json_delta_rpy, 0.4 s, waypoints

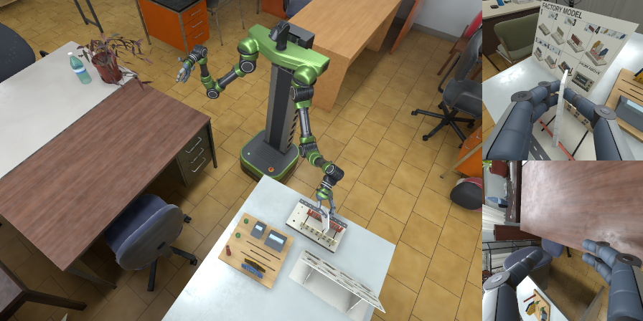R 483 -469 1158, 70 -9 -71, -69 -32 -65, 59, tips 0 -39 145, 12 38 146, -12 38 146. L 566 771 981, 55 65 -53, 73 -68 -6, 0, tips 0 8 145, 12 -8 147, -12 -8 146. Base. Camera 1290 812 2386, -40 -37 -84, -67 75 -1

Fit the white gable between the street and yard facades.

{"right": {"position": {"x": 0.0, "y": 0.3, "z": 0.1}, "thumb": {"thumb_x": 0.0, "thumb_y": -0.3, "thumb_z": 0.0}, "index": {"index_x": 0.0, "index_y": 0.0, "index_z": 0.1}, "middle": {"middle_x": 0.0, "middle_y": 0.0, "middle_z": 0.1}}, "left": {"position": {"x": -10.8, "y": 26.7, "z": -23.3}, "rotation": {"roll": -0.4, "pitch": -0.3, "yaw": -30.5}, "thumb": {"thumb_x": 0.0, "thumb_y": -26.2, "thumb_z": -15.2}, "index": {"index_x": 0.0, "index_y": 24.1, "index_z": -13.5}, "middle": {"middle_x": 0.0, "middle_y": 23.8, "middle_z": -13.9}}, "base": {"forward": -0.1, "left": 0.1, "turn_left": 0.0}}
